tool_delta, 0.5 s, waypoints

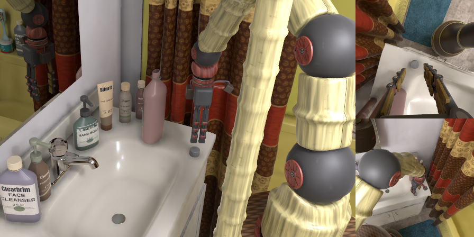R 122 807 1127, 0 100 0, 7 0 -100, 54. Camera 901, 4 56 83, 100 -8 0

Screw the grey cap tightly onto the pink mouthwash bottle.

R502498526500500492500
